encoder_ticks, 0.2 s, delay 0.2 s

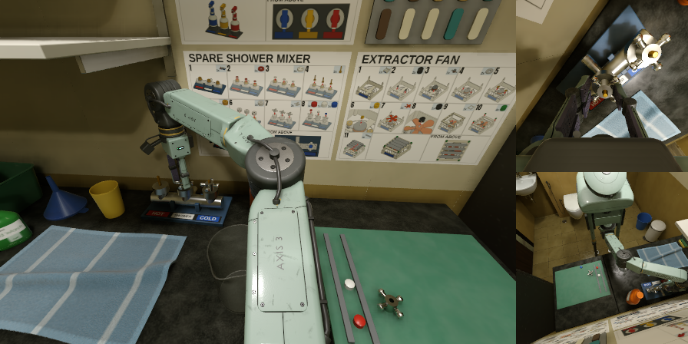R joints -2 112 -92 59 -70 99 -76, 754 341 114, 0 0 -100, -67 -74 0, 38. Torso joints 600. Base. Head 10 32. Camera 244 16 491, 83 15 -53, 18 -98 0
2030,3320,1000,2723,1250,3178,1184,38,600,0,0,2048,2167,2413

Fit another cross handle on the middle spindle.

2031,3319,1000,2725,1250,3177,1185,52,600,0,0,2048,2166,2413
